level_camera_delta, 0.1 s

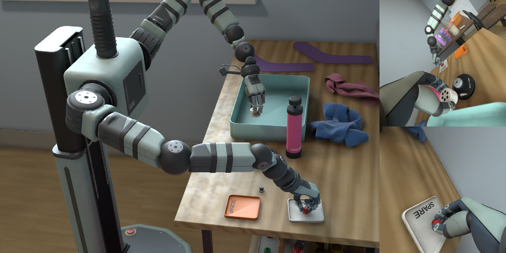R 258 1135 1281, 1 100 0, 99 -1 13, 7, tips 13 28 105, 20 47 106, 5 48 105, -8 34 55. L 146 1023 1659, 5 98 -17, -26 18 95, 26, tips 12 -19 105, 19 -58 106, 5 -58 105, -8 -36 47. Base. Camera 1158, -4 54 84, 100 7 0

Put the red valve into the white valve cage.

R499491503500500500493t500504499i500498499m500499499r500500500 L500500500500500500485t501484496i500507498m500508498r500500500 B500500500
